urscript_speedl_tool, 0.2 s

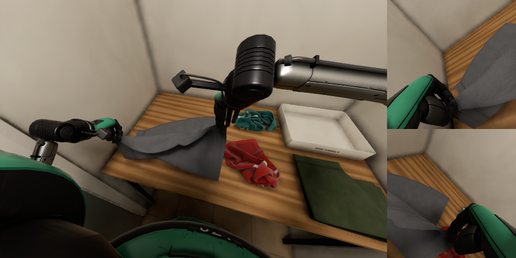R 71 285 260, -1 100 -9, 8 9 99, 0, tips 13 47 121, 16 59 125, 4 56 124, -12 53 122, -28 56 109. L -315 421 315, 0 100 7, -11 7 -99, 0, tips 18 -47 121, 16 -62 125, 4 -59 124, -12 -55 122, -28 -57 109. Base. Head 14 46. Camera 588, -1 76 65, 100 2 0

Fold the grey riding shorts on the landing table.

speedl(in_tool([-0.012, 0.082, 0.053, -0.07, 0.00, -0.04]), a=5) # right
rq_move(255) # right
set_thumb([0.000, 0.000, 0.000]) # right
set_index([0.000, 0.000, 0.000]) # right
set_middle([0.000, 0.000, 0.000]) # right
set_ring([0.000, 0.000, 0.000]) # right
set_little([0.000, -0.005, 0.000]) # right
speedl(in_tool([0.002, 0.001, 0.030, -0.01, -0.01, -0.03]), a=5) # left
rq_move(255) # left
set_thumb([0.000, 0.000, 0.000]) # left
set_index([0.000, 0.000, 0.000]) # left
set_middle([0.000, 0.000, 0.000]) # left
set_ring([0.000, 0.000, 0.000]) # left
set_little([0.000, 0.000, 0.000]) # left
set_base([0.000, 0.000, 0.00])
set_head([0.00, 0.00])
